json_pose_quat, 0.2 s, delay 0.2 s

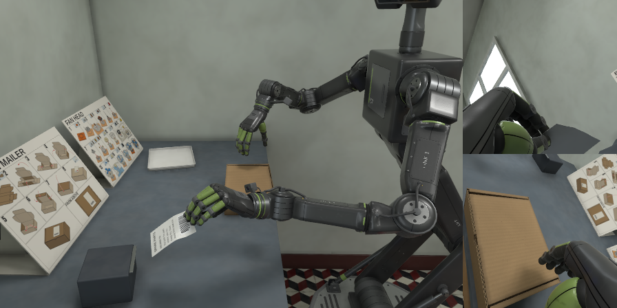R 484 -106 144, -6 -5 -100, 70 71 -7, 90, tips 15 -5 125, 21 99 125, 4 100 126, -12 99 122, -27 97 106. L 634 449 182, 82 38 -42, -36 -21 -91, 0, tips 15 -42 124, 21 -53 125, 4 -53 125, -12 -51 121, -27 -51 109. Base. Camera 500 1145 605, 5 -93 -36, -100 -5 -2
{"right": {"position": [0.484, -0.106, 0.144], "rotation": [0.017, -0.378, -0.925, 0.034], "gripper": 0.090, "thumb": [0.015, -0.005, 0.125], "index": [0.021, 0.099, 0.125], "middle": [0.004, 0.100, 0.126], "ring": [-0.012, 0.099, 0.122], "little": [-0.027, 0.097, 0.106]}, "left": {"position": [0.634, 0.449, 0.182], "rotation": [0.450, -0.717, 0.441, -0.298], "gripper": 0.000, "thumb": [0.015, -0.042, 0.124], "index": [0.021, -0.053, 0.125], "middle": [0.004, -0.053, 0.125], "ring": [-0.012, -0.051, 0.121], "little": [-0.027, -0.051, 0.109]}, "base": [0.000, 0.000, 0.000]}

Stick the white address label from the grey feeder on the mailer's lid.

{"right": {"position": [0.481, -0.110, 0.145], "rotation": [0.016, -0.378, -0.925, 0.032], "ring": [-0.012, 0.100, 0.122], "little": [-0.028, 0.100, 0.104]}, "left": {"position": [0.631, 0.444, 0.186], "rotation": [0.452, -0.716, 0.441, -0.298], "thumb": [0.016, -0.054, 0.120], "index": [0.020, -0.046, 0.122], "middle": [0.005, -0.049, 0.123], "ring": [-0.012, -0.050, 0.120]}, "base": [-0.063, -0.071, 0.123]}
